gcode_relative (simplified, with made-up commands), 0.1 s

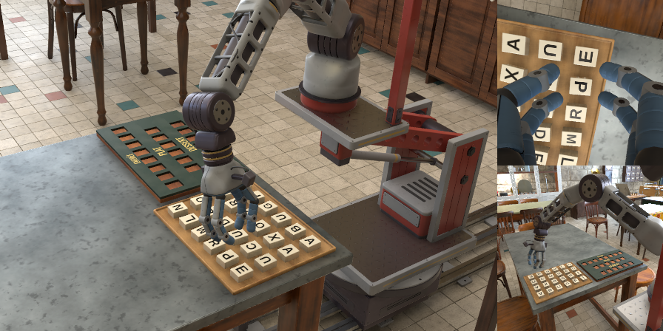R 867 404 97, -7 31 -95, 98 22 0, 42, tips 18 -29 147, 18 29 147, -18 29 147, -18 -29 147. Base. Camera 1491 1342 936, -49 -70 -52, -83 55 4

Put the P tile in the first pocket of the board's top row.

G91 G1 X0.7 Y1.2 Z-8.0 A0.3 B0.0 C-1.8 S41.6
